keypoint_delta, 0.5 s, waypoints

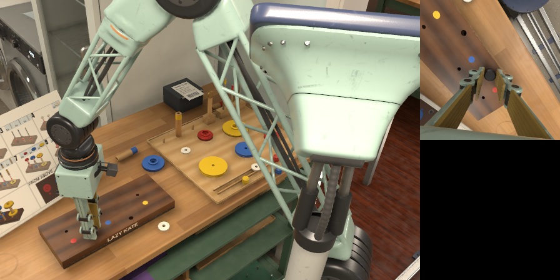R -280 937 807, 0 100 0, -7 0 -100, 29. Base. Camera 1012, 2 62 79, 100 -4 0

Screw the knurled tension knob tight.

R500501500504500511500500489 B500500500
